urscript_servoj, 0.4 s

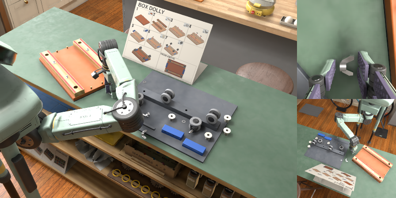R joints 56 102 -80 116 -75 93 -94, 654 27 902, 0 0 -100, 41 91 0, 33. Torso joints 617. Base. Camera -69 -778 1894, 56 45 -69, 65 -76 2
servoj([0.9773, 1.7850, -1.4010, 2.0207, -1.3051, 1.6257, -1.6461])
rq_move(184)
set_torso([0.617])
set_base([0.000, 0.000, 0.0000])

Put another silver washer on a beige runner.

servoj([0.9586, 1.8311, -1.3407, 1.9173, -1.2469, 1.6896, -1.7067])
rq_move(254)
